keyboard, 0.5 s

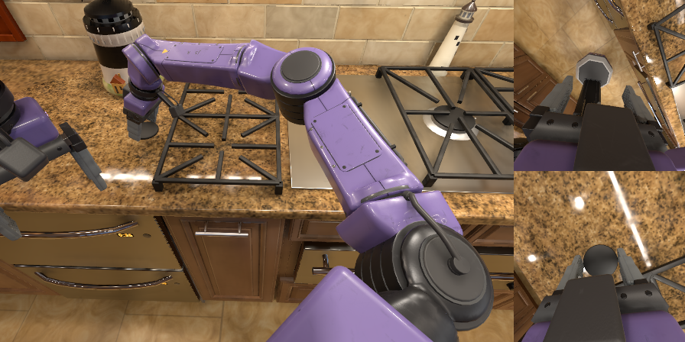R -293 483 561, -36 93 11, 30 0 95, 65. L -251 294 200, 0 100 0, 73 0 69, 94. Camera 542, 0 76 65, 100 0 0

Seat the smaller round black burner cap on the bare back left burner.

R> d99 r23 w39 e10 x10
